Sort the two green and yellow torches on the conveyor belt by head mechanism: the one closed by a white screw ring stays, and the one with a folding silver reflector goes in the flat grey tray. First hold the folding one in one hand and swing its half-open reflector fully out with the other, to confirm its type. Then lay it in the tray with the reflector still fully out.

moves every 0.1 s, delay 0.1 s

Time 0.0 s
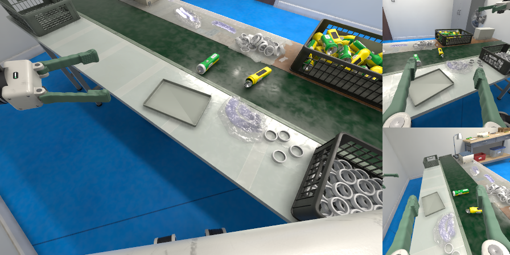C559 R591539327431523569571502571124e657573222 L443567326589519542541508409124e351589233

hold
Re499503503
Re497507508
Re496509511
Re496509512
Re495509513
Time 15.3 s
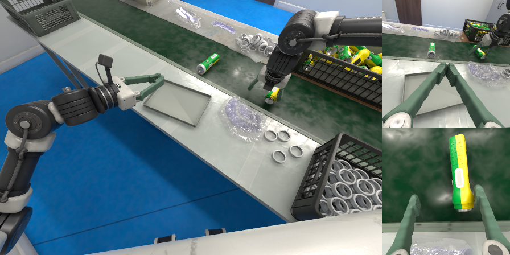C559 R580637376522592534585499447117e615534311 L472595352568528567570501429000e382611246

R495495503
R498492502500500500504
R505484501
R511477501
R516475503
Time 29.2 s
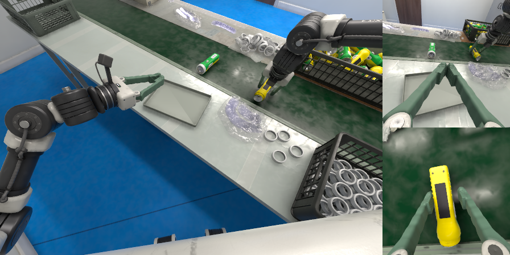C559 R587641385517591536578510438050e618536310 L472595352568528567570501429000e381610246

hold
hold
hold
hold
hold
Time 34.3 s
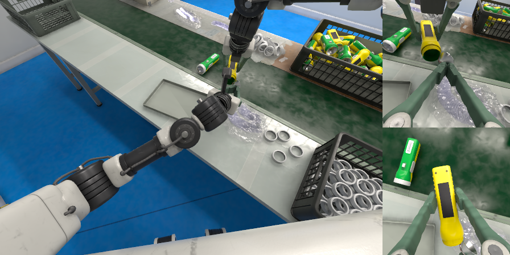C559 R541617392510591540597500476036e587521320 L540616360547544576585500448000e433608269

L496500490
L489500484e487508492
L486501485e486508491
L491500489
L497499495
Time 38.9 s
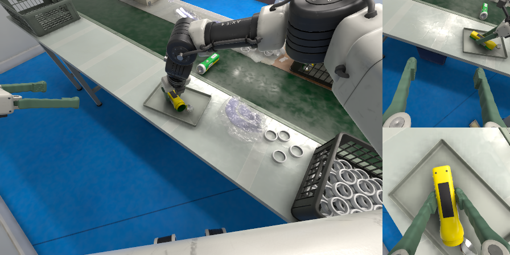C559 R475639373481592534588501548036e552536321 L400591332534567566589500454124e334562224

hold
R500499501
hold
hold
R500499500499501501500
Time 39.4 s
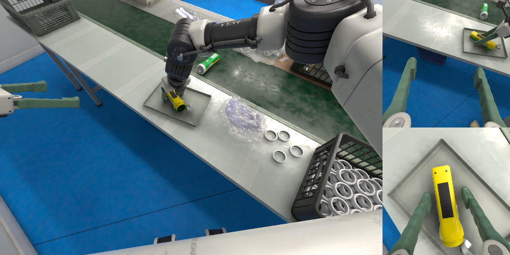C559 R475640373481592534588501548066e552536321 L400591332534567566589500454124e334562223

R500495500
R501485499500500501500
R501473498502500502500e510480502
R503463495504500503500
R505458492505500503540
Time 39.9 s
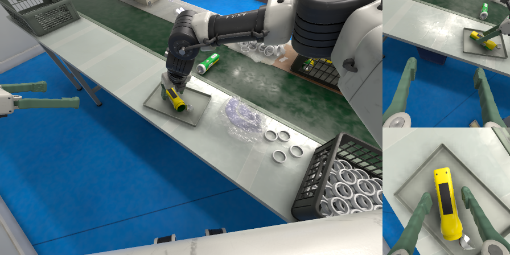C559 R476632372478591535588503547066e557529322 L400591332534567566589500454124e334562223

R508457488507500504540
R509460486508500504540
R509468486509500504540
R507476488508500504540
R505485493505500503534
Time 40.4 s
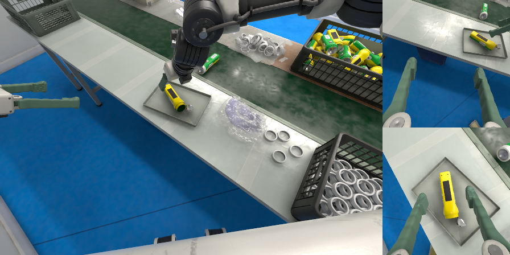C559 R480611366472583548588502547097e571519322 L400591332534567566589500454124e334562223

R503492497502500502500
hold
R500500499
hold
R500500500
hold
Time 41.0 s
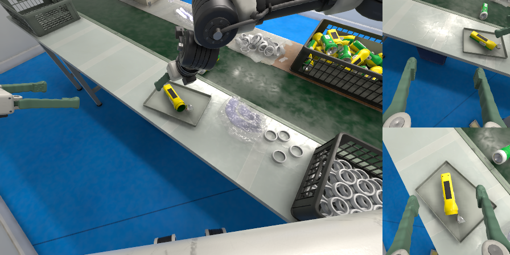C559 R481608364470581551588503547124e573518322 L400591332534567566589500454124e334562223

hold
hold
R500500500501500500500
hold
hold
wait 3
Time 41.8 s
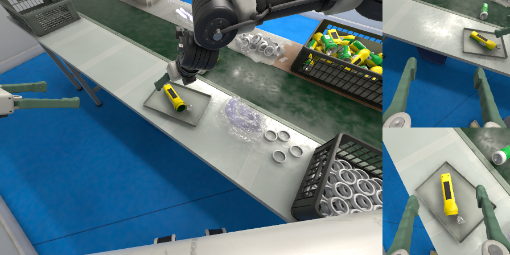C559 R481608364470580551588503548124e573518322 L400591332534567566589500454124e334562223

hold
hold
hold
hold
hold
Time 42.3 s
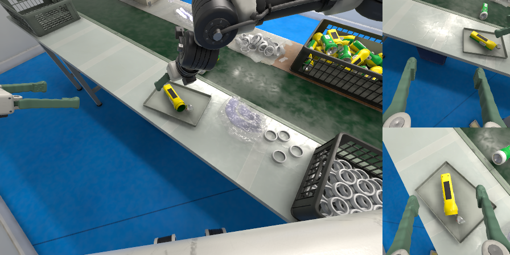C559 R481608364470580551588503548124e573518322 L400591332534567566589500454124e334562223

done
